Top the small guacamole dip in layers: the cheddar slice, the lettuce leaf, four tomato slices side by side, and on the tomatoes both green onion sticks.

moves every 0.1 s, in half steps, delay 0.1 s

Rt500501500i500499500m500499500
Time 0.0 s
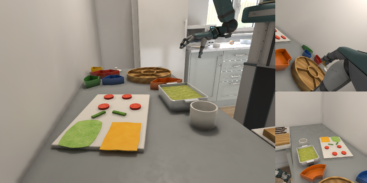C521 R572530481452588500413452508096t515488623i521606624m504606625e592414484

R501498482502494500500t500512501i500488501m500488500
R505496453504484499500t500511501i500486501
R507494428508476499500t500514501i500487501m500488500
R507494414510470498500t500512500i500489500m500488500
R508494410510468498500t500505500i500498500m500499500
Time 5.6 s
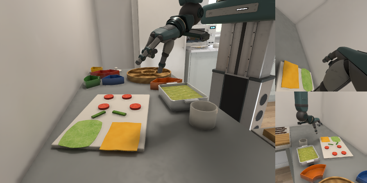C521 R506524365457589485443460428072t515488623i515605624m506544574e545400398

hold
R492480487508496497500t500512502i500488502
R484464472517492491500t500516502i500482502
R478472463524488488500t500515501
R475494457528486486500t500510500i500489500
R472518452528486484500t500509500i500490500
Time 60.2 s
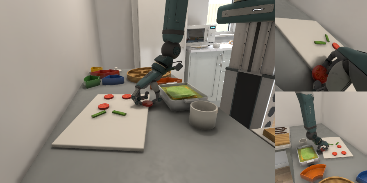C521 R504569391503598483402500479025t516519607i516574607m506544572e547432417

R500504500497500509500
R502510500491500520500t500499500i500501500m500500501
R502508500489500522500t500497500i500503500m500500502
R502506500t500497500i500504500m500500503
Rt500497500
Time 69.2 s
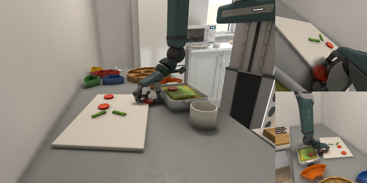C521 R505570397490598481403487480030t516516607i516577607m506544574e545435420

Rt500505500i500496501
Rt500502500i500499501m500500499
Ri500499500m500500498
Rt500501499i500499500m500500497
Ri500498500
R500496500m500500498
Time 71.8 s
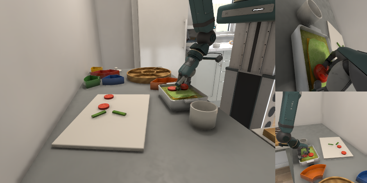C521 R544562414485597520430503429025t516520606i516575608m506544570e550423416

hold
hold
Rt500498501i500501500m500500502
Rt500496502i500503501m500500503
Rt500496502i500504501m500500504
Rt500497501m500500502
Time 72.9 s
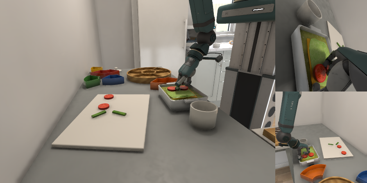C521 R544562413485597520429503429032t516515608i516579608m506544574e550423416

R455468487490508514500
R438464481485510519500i500499500
R428470479481512523500
R426482479480512525500
R422492478480512525500
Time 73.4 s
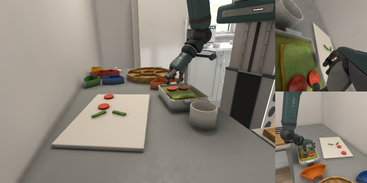C521 R530554409473596510425486435032t516515608i516579608m506544574e550420419

R415500477479510521500
R411504473482510515500
R407506474483510509500
R407506474486510504500
R405506472488510500500
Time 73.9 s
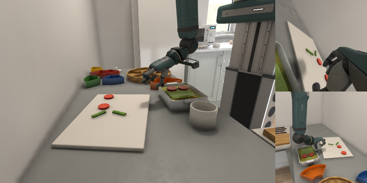C521 R506554402458591497423463448031t516515608i516579608m506544574e546428421

R405508472489510494500
R405508472492510487500
R405512472495510481500
R407516474498510474500
R415520475502508471500
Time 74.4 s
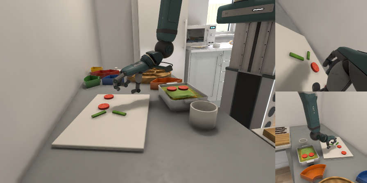C521 R480557394466594493415466459031t516515608i516579608m506544574e545432422

R426526479503508469500
R441526483504508473500
R458522488503506477500
R475514494502504486500
hold
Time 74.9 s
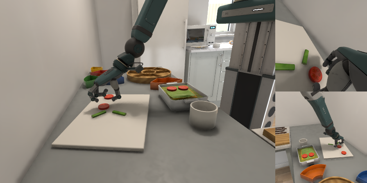C521 R463564388491600497407491465031t516515608i516579608m506544574e543444422

R498500500
hold
hold
R498512498503498495500
R497522496505498491500
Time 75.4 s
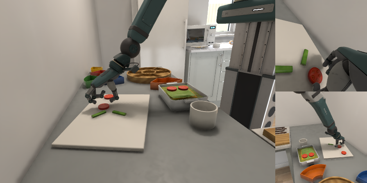C521 R461564388494600497406493466031t516515608i516579608m506544574e543445423

R497524496503500491500
R498518498501500494500
R500510500501500496500
hold
hold
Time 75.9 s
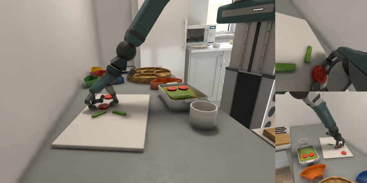C521 R461569388500600500406500465031t516515608i516579608m506544574e543451422

Rt500504499i500495500
Ri501495500
hold
Ri500499499
R504502501i500499499m500500499
R519502505498502500500m500500498
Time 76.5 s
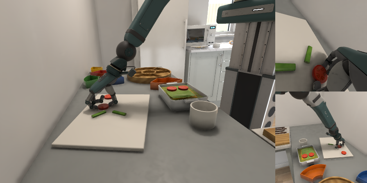C521 R461569388500600500406500465026t516518607i516574608m506544574e543452422

R540500510496504499500i500499500
R561500515494506499500m500500498
R573500517493508497500
R578500518493510497500
R580500518491510497500
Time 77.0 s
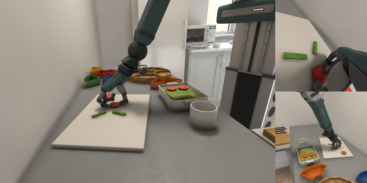C521 R473569390501600496405499469025t516519607i516574607m506544572e543442422

R582500518493508497500
R580500520493508497500
R578500518493508497500
R573500515493508497500
R558500511493506497500
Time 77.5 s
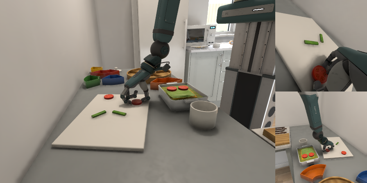C521 R495569396502599489403499477025t516519607i516574607m506544571e545433421

R542500510496504499500
R523502505
R508502501
hold
hold
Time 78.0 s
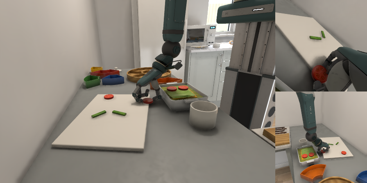C521 R505569398502599485402500480025t516519607i516574607m506544571e546431421

R500506500494500513500
R502510500489500524500t500499500i500501500m500500501
R502506500493500517500t500497500i500503500m500500502
R502504500497500507500i499504500m500500503
hold
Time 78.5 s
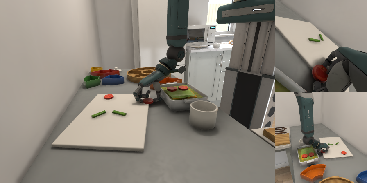C521 R505570397491598480403487481028t516517607i516576607m506544573e545435420

Rt500499500i499503501
Rt500505499i500496501
Rt500502500i500499501m500500499
Ri500499500m500500498
R500502500t500501500i500499500m500500497
hold
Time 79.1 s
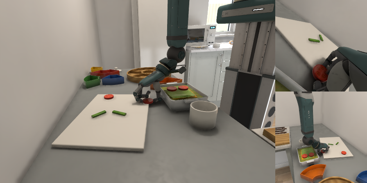C521 R505570397491598480403487481026t516519606i516576607m506544574e545435420

R500496500m500500498
R500486500
R502466500i500499500
R510448500502498500500
R535436501508490499500
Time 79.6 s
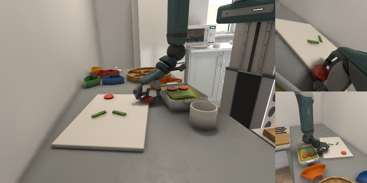C521 R505567397491598480403487481025t516519606i516575607m506544571e545432420

R561436501512484498500i500499500
R583462501516478498500
R593492500520472497500
R587516501517474495500i500499500
R573528499514478496500
